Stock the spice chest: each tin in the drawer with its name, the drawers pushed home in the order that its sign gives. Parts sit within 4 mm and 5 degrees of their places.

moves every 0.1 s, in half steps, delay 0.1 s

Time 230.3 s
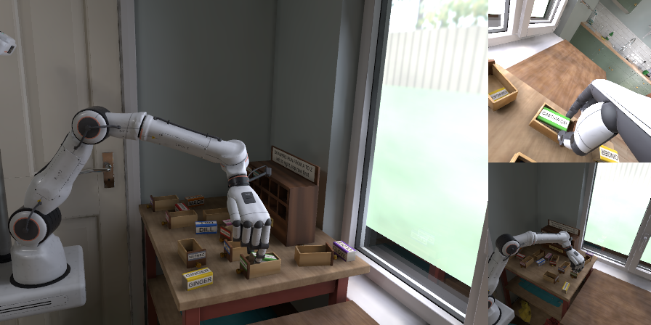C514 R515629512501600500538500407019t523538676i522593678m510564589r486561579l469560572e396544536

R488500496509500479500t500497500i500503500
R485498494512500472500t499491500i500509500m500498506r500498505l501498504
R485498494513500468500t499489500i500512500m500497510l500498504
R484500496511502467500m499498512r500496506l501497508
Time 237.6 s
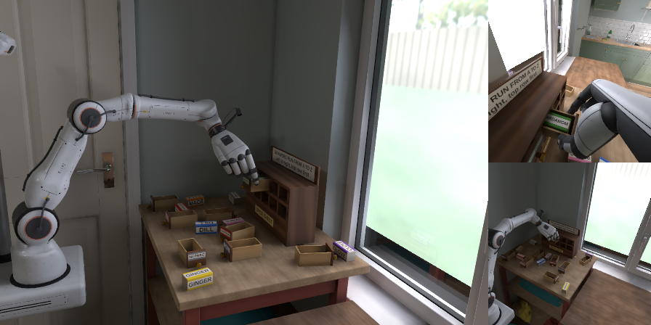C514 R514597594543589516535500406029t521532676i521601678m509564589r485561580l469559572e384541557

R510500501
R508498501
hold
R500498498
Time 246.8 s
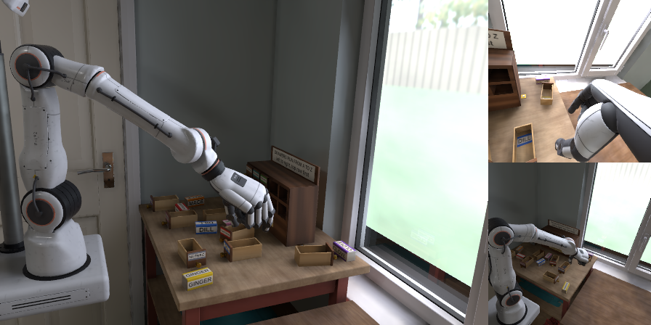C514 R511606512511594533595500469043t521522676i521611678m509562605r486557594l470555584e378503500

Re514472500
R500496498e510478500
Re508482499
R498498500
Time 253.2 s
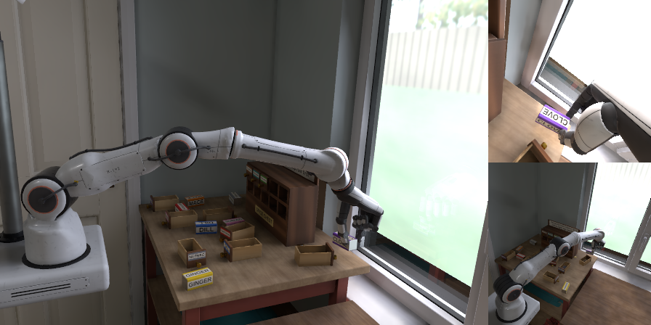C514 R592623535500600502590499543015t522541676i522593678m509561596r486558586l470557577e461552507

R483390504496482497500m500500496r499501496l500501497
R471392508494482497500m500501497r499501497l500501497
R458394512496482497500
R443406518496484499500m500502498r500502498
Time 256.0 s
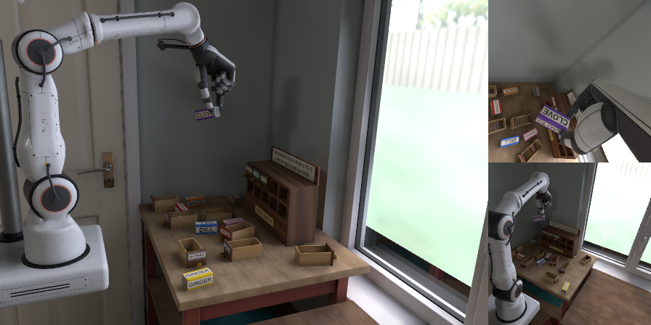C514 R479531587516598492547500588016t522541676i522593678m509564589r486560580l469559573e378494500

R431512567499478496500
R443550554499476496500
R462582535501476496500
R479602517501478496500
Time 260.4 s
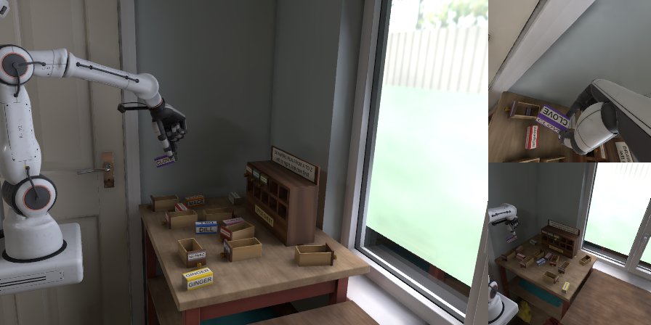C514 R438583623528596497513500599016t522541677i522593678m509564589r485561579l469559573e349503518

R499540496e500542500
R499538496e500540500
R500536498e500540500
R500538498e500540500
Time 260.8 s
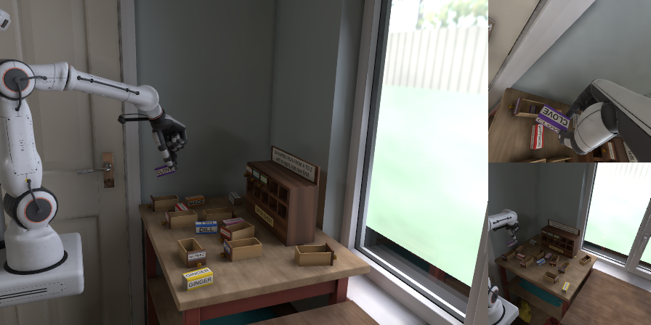C514 R438592623528596497513500599016t522541677i522593678m509564589r485561579l469559573e349512518

R500536498e500540500
R498538498e500540500
R498538498e500540500
R500536498e500540500
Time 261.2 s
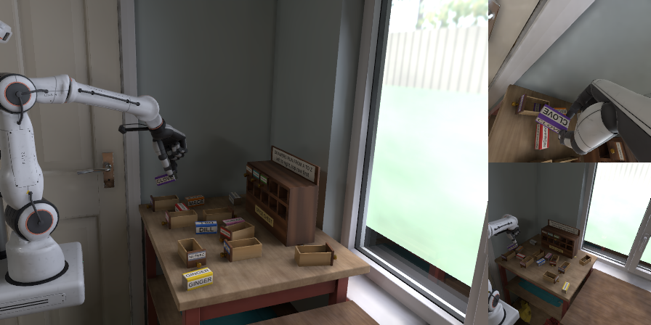C514 R438602623528596497513500599016t522541677i522593678m509564589r485561579l469559573e349523518

R500530498e500540500
R500520498e498534498
hold
hold
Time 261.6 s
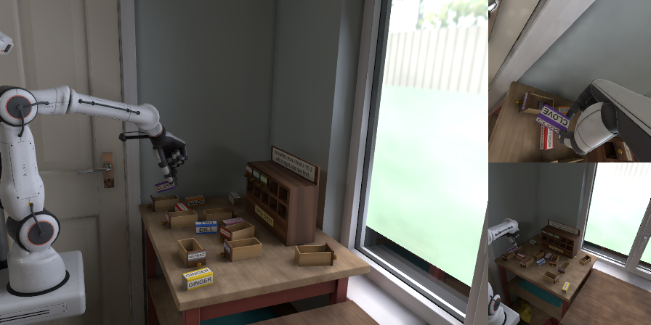C514 R438607623528596497513500599016t522541677i522593678m509564589r485561579l469559573e349529518

hold
hold
hold
R494498511500490502500
R490498525500478502500
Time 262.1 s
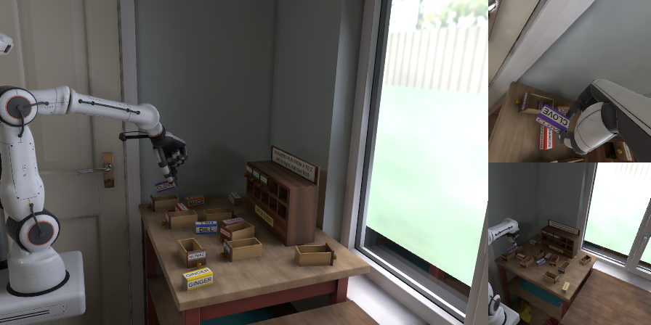C514 R438607623528596497513500599016t522541677i522593678m509564589r485561579l469559573e349530518

R488500537502470502500
R486502538501468504500
R486504540501466504500
R486508538501466504500
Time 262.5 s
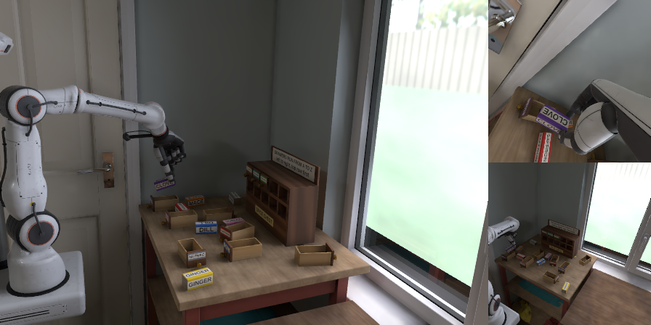C514 R435607632526597503489500599016t522541677i522593678m509564589r485561579l469559573e356530525

R486514536501468506500
R489520535501470506500
R493528521499476504500
R497530508500486502500
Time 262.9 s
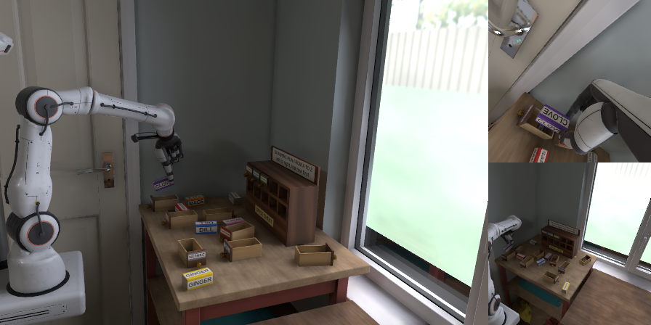C514 R432610640522597508468500595016t522541677i522593678m509564589r485561579l469559573e362530531

R498518502
hold
R501498496502500500500
hold
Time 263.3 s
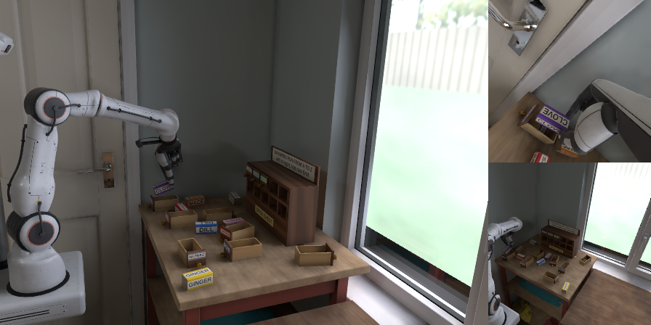C514 R431615641521597508463500593016t522541677i522593678m509564589r485561579l469559573e364531534

hold
R502516500
R506536501
R506548499t500515496
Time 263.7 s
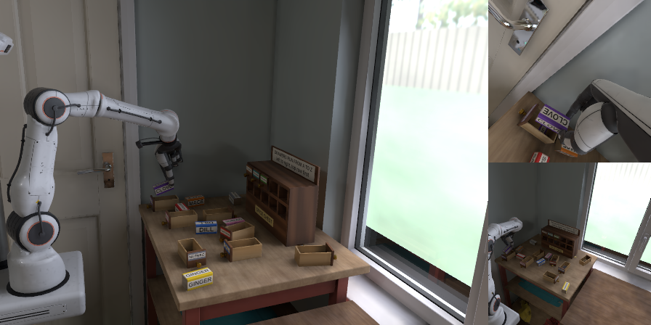C514 R432617641521597509462499593016t522541677i522593678m509564589r485561579l469559573e365531535

R502546498
R498536498
R498524498
R497518495
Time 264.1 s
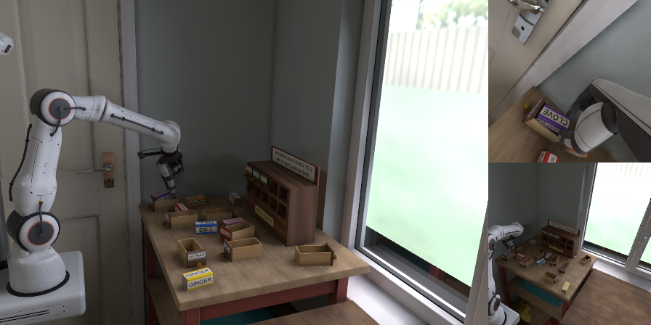C514 R433627642521597509463500593016t521541676i522593678m509564589r485561579l469559573e367532537

R495512495
R497506495
hold
hold
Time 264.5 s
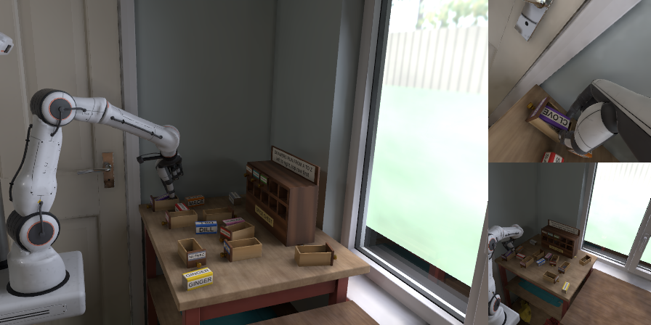C514 R432630641521597509462499593016t521541676i522593678m509564589r485561579l469559573e367532537

hold
Rt501507498i501493498
R498496498t499500500i500499500l500500501
Rt500499500i500501500l500500501
Rt500499500i500502500l501500500
R500498498t500498500i500502500l501500500
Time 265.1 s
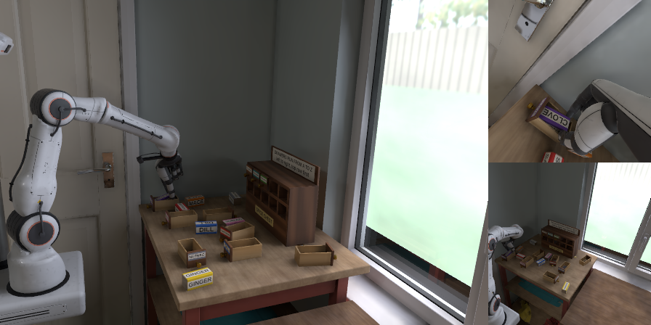C514 R432629641521597509463499593018t521539677i522594678m509564589r485561579l468559573e367532537

R496498497502498498500t500498500i500502500
R481498491505498491500t500491500i500508500m500499506r500498505l501498503
R462500484507500479500t501488500i500511500m500499508l500499505
R445500478510500471500m499500508r501496506l501497507
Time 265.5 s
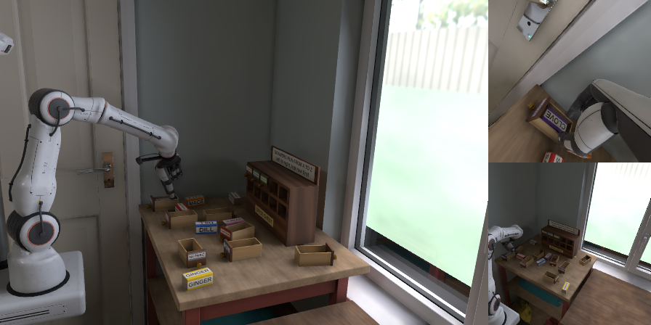C514 R431629641523597511462499592024t521536677i522598678m509563591r485560581l469559574e365531535

R441502475513498470500t500495500m499500508r500499507l501499505
R451506478510498475500m500499507r500499506l500500504
R466514485507500483500m500499506r500501505l501500502
R485522492503500490500r500500503l501500502
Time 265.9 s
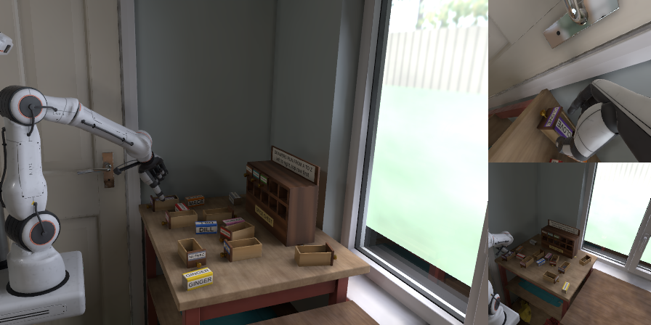C514 R421630637543588518461500592037t521526677i522607678m509562602r486557589l469557581e352529521

R497526495r500500503
R500518498i499500500l500499502
hold
hold
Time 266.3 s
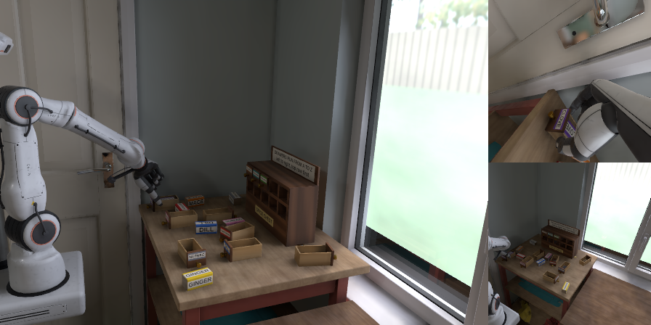C514 R419634636547586520461500592037t521526677i522607678m509562605r486557593l469556583e351529520

Rt500504500i500497500l501500501
Rt500506500i500494500
hold
Rt500505500i500494500
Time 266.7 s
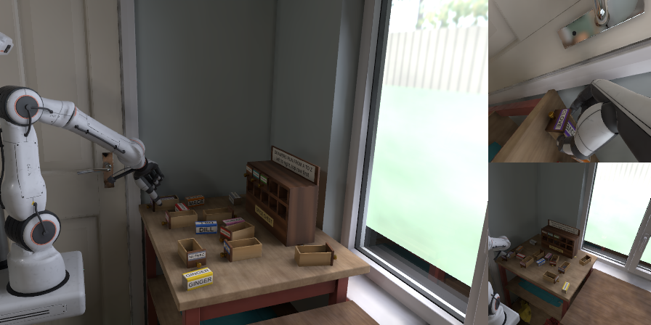C514 R419634636547586520461500592032t521530677i521604678m509562605r486557594l470556585e351529520

Rt500504499i500495499
Rt501514497i502485497m500500497r500500497l500500497
Rt502524494i503475494m500500495r500500496l501500496
Rt502527493i503473493r500500496
R500494498t502528494i503472493m500500495r500500496l501501496
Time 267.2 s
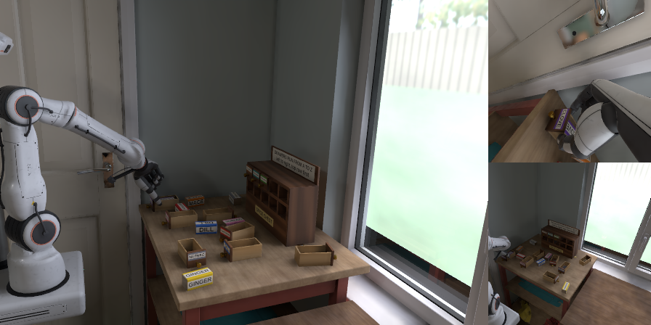C514 R419634636547586520461500592028t521532676i522601678m509562601r486557591l470556582e351529520

R501474494500500498500m500500496r500500496
R503452490501500494500m500500496r500501496l501501497
R511434481t502527493m500500496r500501496l500501497
R522426473m500500496r500501496l500501497
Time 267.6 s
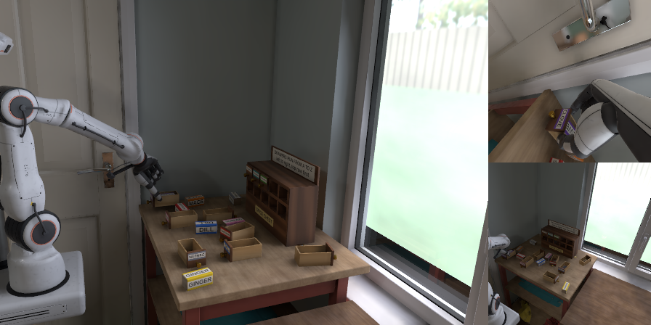C514 R419628635549585520461500592028t521532677i521601678m509562596r486557586l470557578e349530517

R542432460m500500496r500501496l500501497
R563446447m500501496r499501496l500501497
R580456439
R584468438m500502498r499502498l500501498
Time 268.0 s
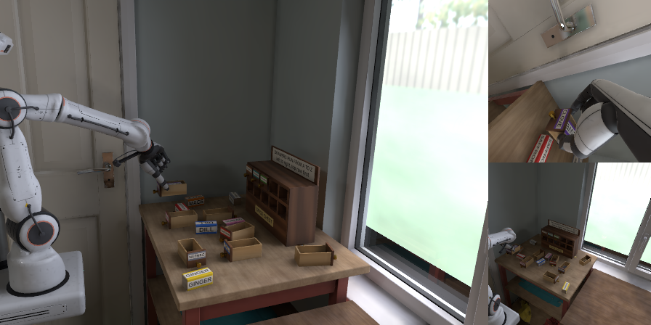C514 R430614626549585521461500592028t521532677i521601678m509563591r486558581l469559573e344530513

R586474436
R589478434
R589480434r500502499
R588482436
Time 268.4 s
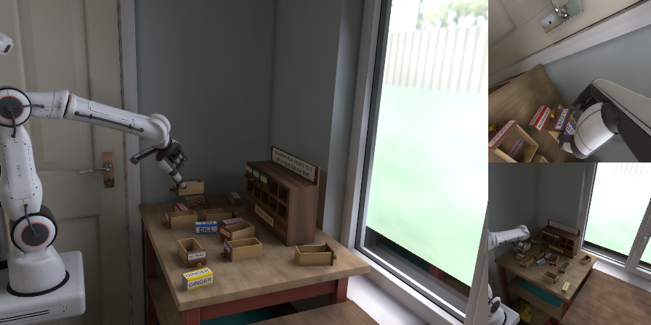C514 R449608612548585521461500592029t521532677i521601678m509564589r485560580l469559572e347530518

R586482436
R588482436
R588482436
R586482436500502498500
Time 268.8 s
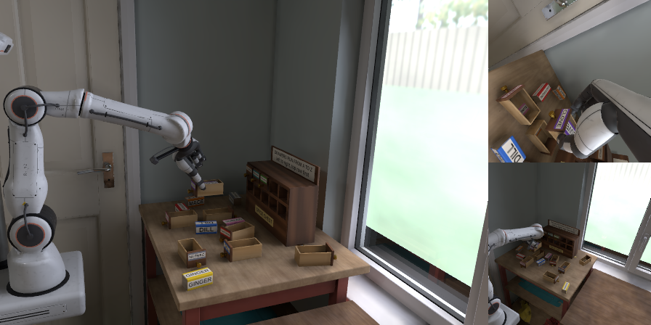C514 R468604598548585521461500592029t521532677i521601678m509564589r486561579l469559572e356529523

R586482436
R586480438
R588480438
R590482439
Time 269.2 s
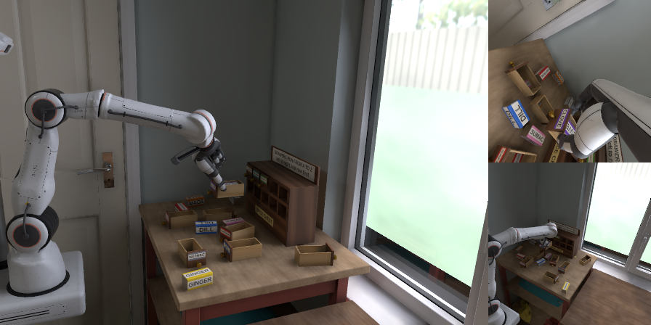C514 R489600583548585521461500592029t521532677i521601678m509564589r486561579l469559572e374532525

R587484446
R580484455
R565488471
R546492487
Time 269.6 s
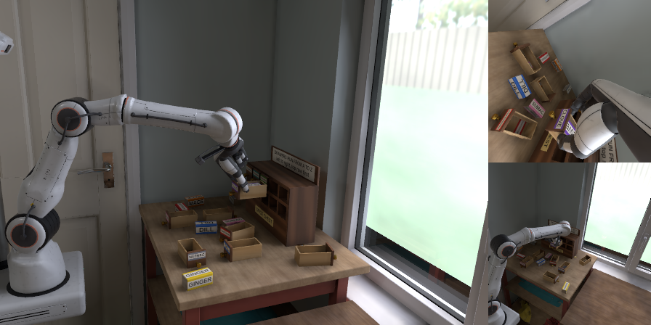C514 R506597574548585521461500592029t521532677i521601678m509564589r486561579l469559572e387536525

R523494497
hold
R496498499500502498500
hold
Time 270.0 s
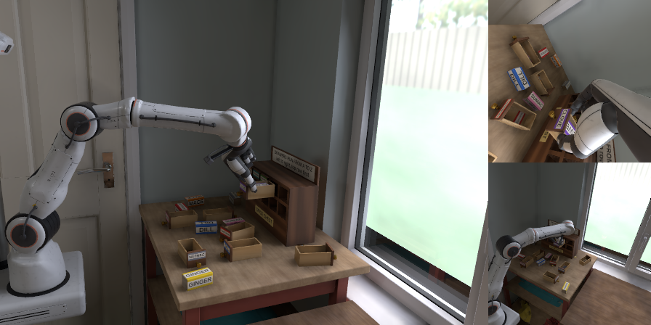C514 R510597573549585520462500592029t521532677i521601678m509564589r486561579l469559572e393539524

R500498500
R504498503
R505498505498500498500
R507498505
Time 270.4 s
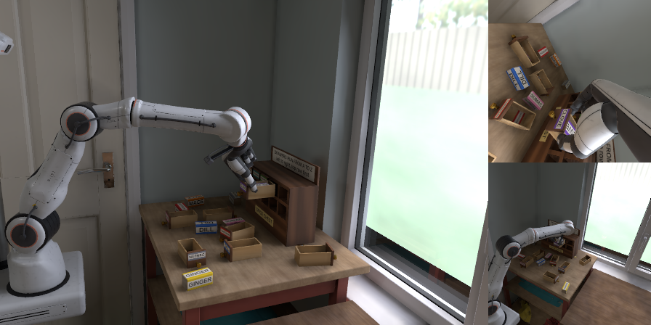C514 R511597573549585520462500592029t521532677i521601678m509564589r486561579l469559572e393539525

R508498503t500527493
R508498503
R508496503
R508498503
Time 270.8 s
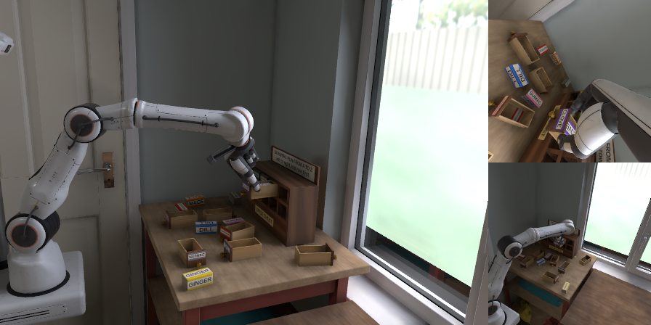C514 R513597574549585519462501592029t520532676i521601678m509564589r486561579l469559572e395540525

R508498503
R510498503
R509498505
R509498505
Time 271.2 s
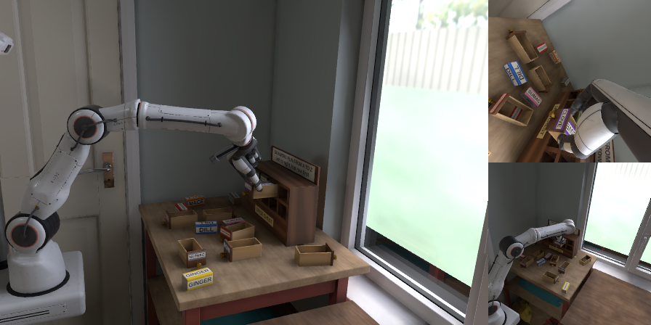C514 R515597575549585519462501593029t521532677i521601678m509564589r486561579l469559572e397542525

R510498503
R510498503
R509498505
R509498505
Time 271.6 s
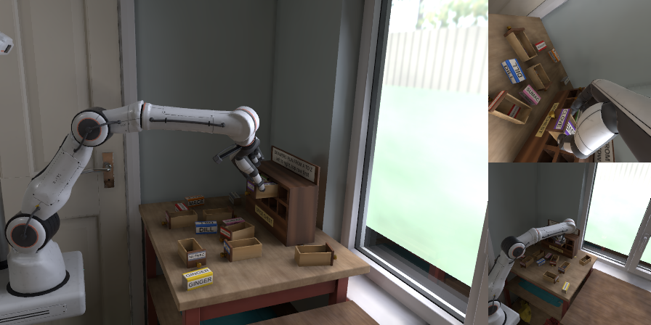C514 R518597576549585519462501593029t521532677i521601678m509564589r486561579l469559572e400543526

R510498503
R510498503
R509498505
R509498505
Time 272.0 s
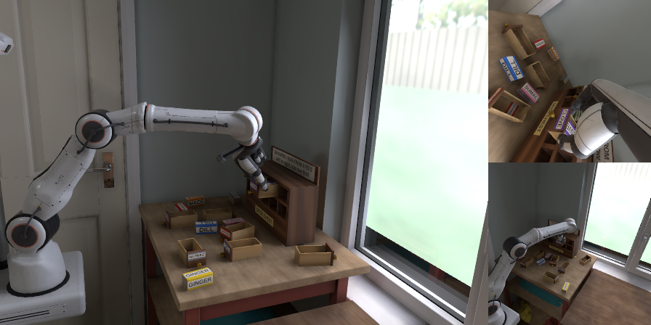C514 R520597577549585519462501593029t521532677i521601678m509564589r486561579l469559572e402545526

R508498503
R508498503
R508498503
R506498503
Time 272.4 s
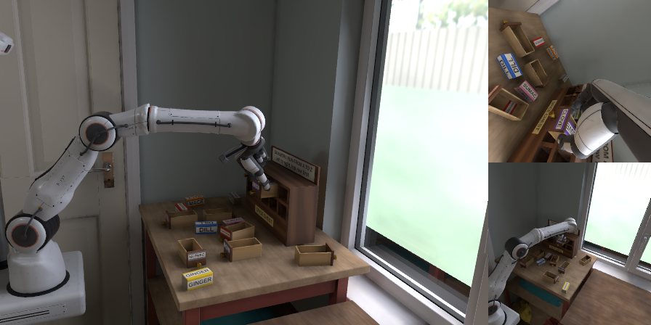C514 R522597578549585519462501593029t521532677i521601678m509564589r486561579l469559572e404546527

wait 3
Rt501514497i502486497
R498498500t500501500i500499500
Rt500499500i500501500
Rt500499500i500502500
Rt500499500i500502500
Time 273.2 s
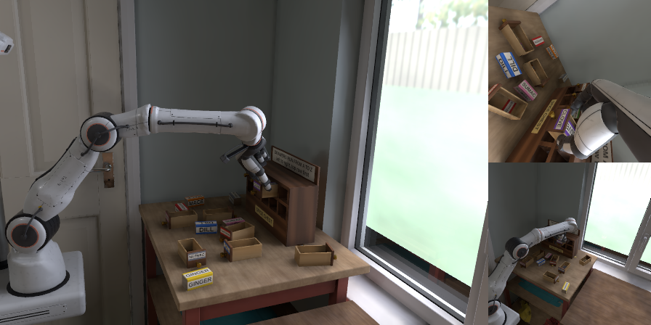C514 R522597578549585519462501592032t521530677i521603678m509564589r486561579l469559572e405547527

R494500497t500498500i500502500
R475500490502506498500t500492500i500507500m500498506r500498505l501498505
R454502483503512496500m500499508l500498504
R441502475503518492500t500495500m500500508r500497509l501497508
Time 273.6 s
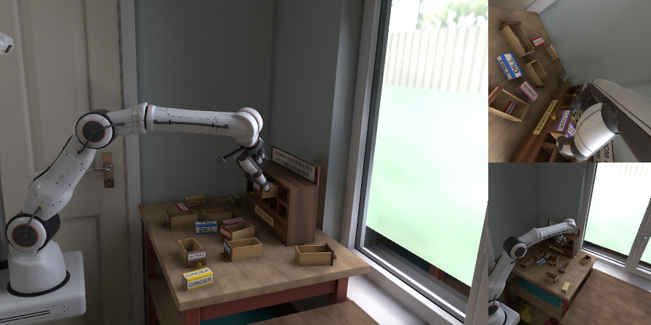C514 R519598577551584519465500594039t521525677i521608678m509563593r486560582l469558575e402545526

R440510471501522490500m500500509r500499506l500499505
R447516466501528490500m500499507r500500505l500500504
R459520465502532488500m500499506r500500503l501500502
R471520465502532488500r500500503l501500502
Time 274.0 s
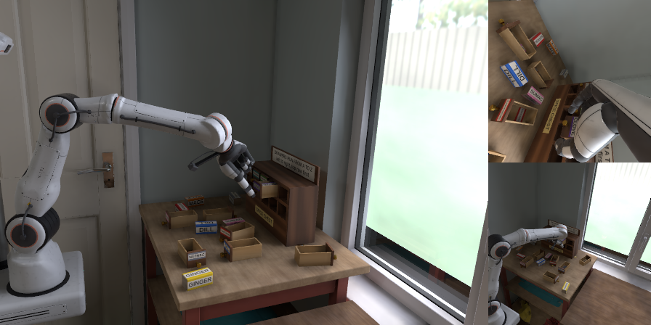C514 R508601569561579508487500599043t521522677i521611678m509562604r486558590l469556581e375532523

R478516468500530488500r500500503l501500502
R492510474499522492500r500499502l500500502
R504504486499514494500r500499502
R515502496l501499501
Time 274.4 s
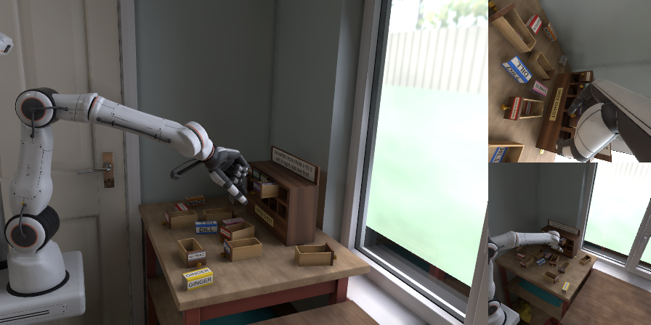C514 R506603562567574497504500600043t521522677i521611678m509562605r486557593l469556584e365530523

R517498507
R527496510
R534496513i500501500
R542494514
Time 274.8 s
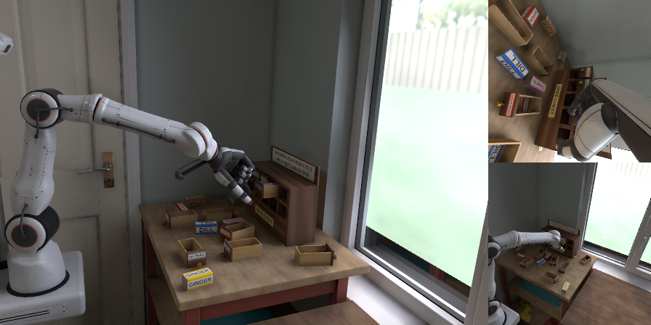C514 R511603564567574496505501600042t521522677i522608678m509562605r486557594l470555584e368531523

R546496517i499503500
R540498514i499504500
R529498510
R519498507i498505500
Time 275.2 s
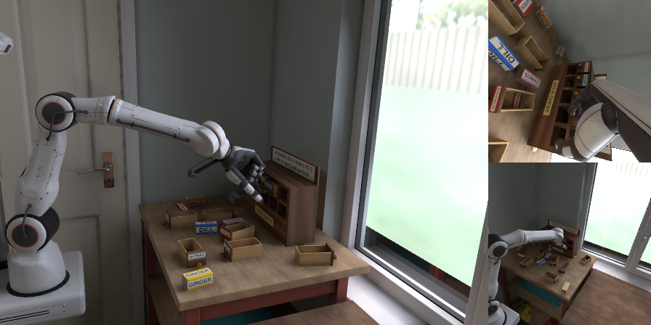C514 R519603567567574496505501600042t521522677i522609678m509562605r486557594l470555584e377533525

R515498506
R510498503
Ri499504501
Ri499505501
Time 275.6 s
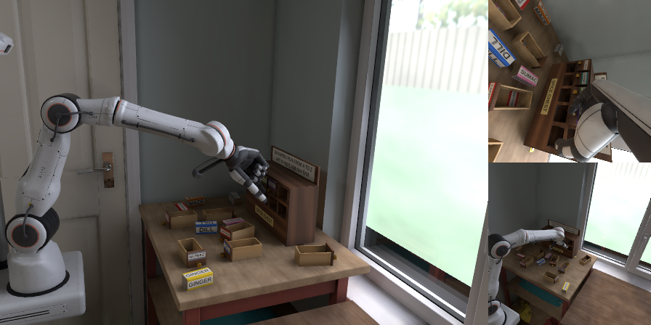C514 R522603569567574497504501600042t521522677i522609678m509562605r486557594l470555584e380534525

Ri499506501
R498498498t500504500i499499500
R481498495502508502500t500510500i499495500
R465500493501516504500t500512500i500494500
R462502498501524508500t500505500i500494500
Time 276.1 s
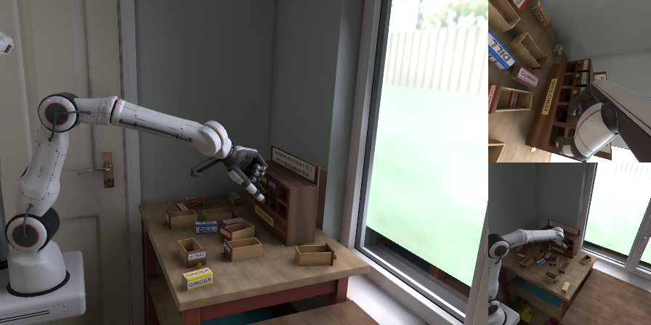C514 R519603568566575495508500600034t521528677i521606678m509562605r486557594l470555584e378533525

R471502506502530514500t500504500i500494500
R478502509502534514500t500503499i500495499r500500499
R480500509504536513500t501513497i501487497m500500497r500501497l500501498
R480500509506536513500t500502499i500496499m499500500r500500499l500500501
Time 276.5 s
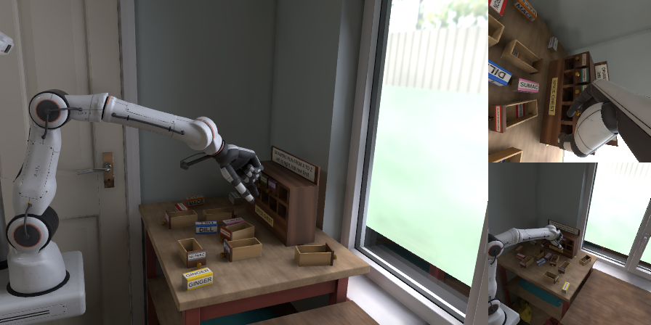C514 R513604568556581481531500595024t521535676i521599678m509562605r486557594l470555584e372532526

R482502509506534513500t501507499i501491499m500500498r500500498l500500498
R482504509506536513500t499494502i499505502m500500502r500500502l500500501
R481502507508536513500t500495501
R481502507508536511500
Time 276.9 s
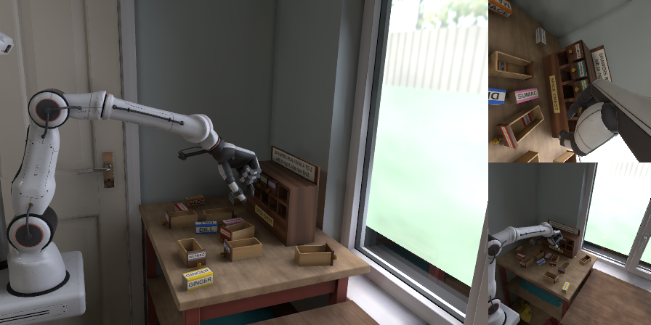C514 R508605570539588472558500582021t521537676i522597678m509561605r486557593l470556584e370531527

R481502507508534511500
R481502505511536510500
R481504505511536510500
R481504505511534510500
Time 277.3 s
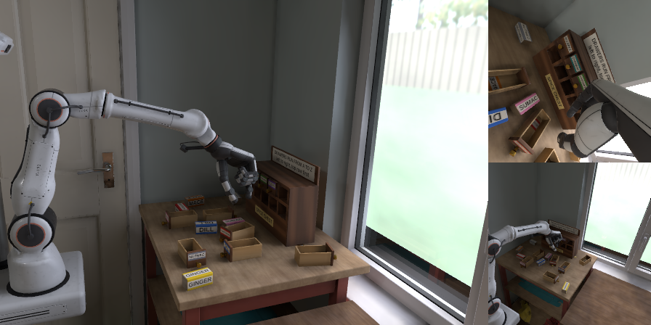C514 R504606571526592471575499566024t521535676i521598678m509562605r486557594l469556584e370531528

R481504503511534508500
R482504501511536508500
R481504503513536508500
R481504503513534506500
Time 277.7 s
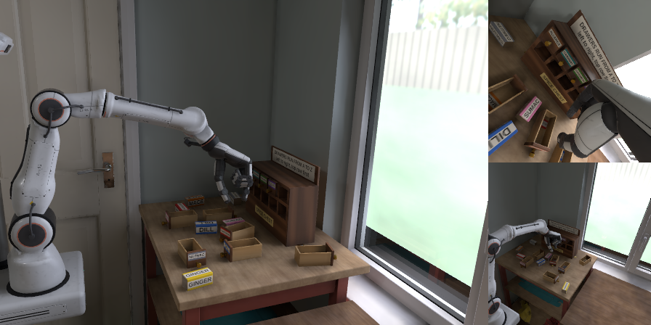C514 R500608573512596475590500543024t521535676i521598678m509562605r486557594l469556584e370531529

R479504503514534504500
R477504503514534504500
R478504501514534504500
R480504501514536502500
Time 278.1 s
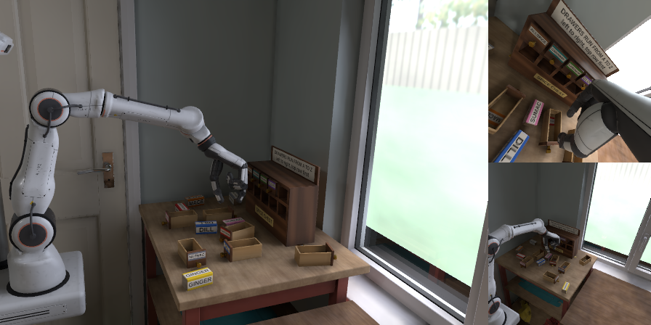C514 R495609574503599484598500518024t521535676i521598678m509562605r486557594l469556584e368531529

R480504501514536500500
R478506501512534500500
R476506500514534500500
R477504503514534500500
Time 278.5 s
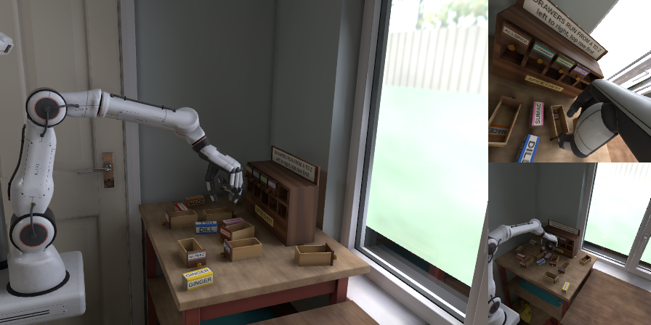C514 R490611575500600494600499491024t521535676i521598678m509562605r486557594l469556584e366531529

R476504500512534498500
R476506500513534496500
R476506500513534496500
R475506502513534496500
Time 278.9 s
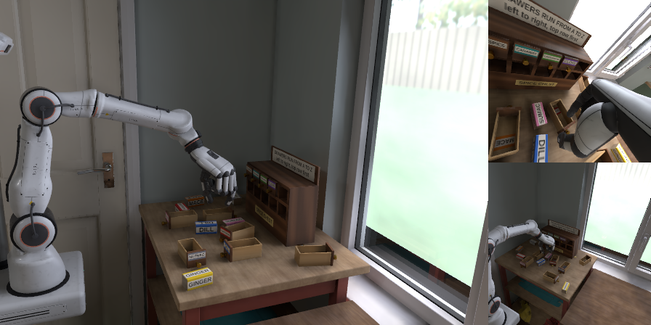C514 R485612576503600505594499465024t521535676i521598678m509562605r486557594l469556584e363530528

R473506502513536496500
R473506502511534494500
R473506502511534494500
R473506504511534492500
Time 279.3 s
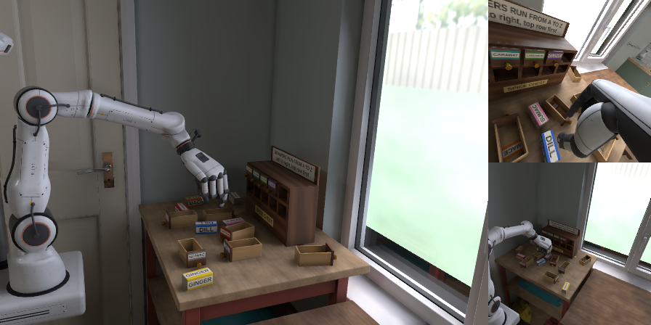C514 R480614577510599514581500442024t521535676i521598678m509562605r486557594l469556584e360530527

R473508502509534491500
R473508504509534491500
R473508504509534491500
R473506504508534489500
